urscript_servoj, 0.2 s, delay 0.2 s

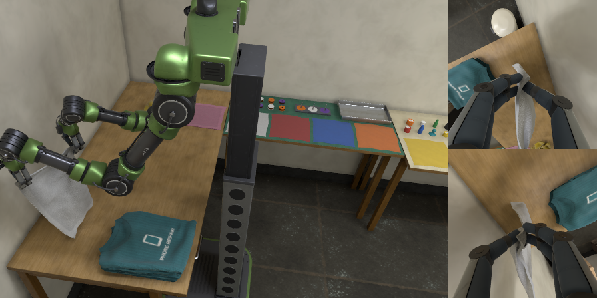R joints -35 26 95 -34 -97 -130, 564 44 1142, 0 0 -100, -90 44 0, 2, tips 0 -9 142, 12 9 144, -12 11 145. L joints 8 27 93 22 -86 149, 660 260 1142, 0 0 -100, 88 -47 0, 0, tips 0 6 143, 12 -8 145, -12 -7 144. Torso joints 807. Base. Camera -146 1057 2113, 7 -76 -65, -99 -14 5
servoj([-0.6139, 0.4452, 1.6544, -0.6010, -1.6872, -2.2748]) # right
rq_move(250) # right
set_thumb([0.000, -0.009, 0.142]) # right
set_index([0.012, 0.009, 0.144]) # right
set_middle([-0.012, 0.011, 0.145]) # right
servoj([0.1383, 0.4656, 1.6214, 0.3874, -1.4929, 2.6054]) # left
rq_move(255) # left
set_thumb([0.000, 0.006, 0.143]) # left
set_index([0.012, -0.008, 0.145]) # left
set_middle([-0.012, -0.007, 0.144]) # left
set_torso([0.807])
set_base([0.000, 0.000, 0.0000])

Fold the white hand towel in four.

servoj([-0.6112, 0.4483, 1.6782, -0.6210, -1.6671, -2.3082]) # right
rq_move(255) # right
set_thumb([0.000, 0.007, 0.134]) # right
set_index([0.012, -0.003, 0.139]) # right
set_middle([-0.012, -0.004, 0.139]) # right
servoj([0.1447, 0.4625, 1.6564, 0.4026, -1.4896, 2.6054]) # left
set_thumb([0.000, -0.011, 0.133]) # left
set_index([0.012, 0.008, 0.138]) # left
set_middle([-0.012, 0.006, 0.139]) # left
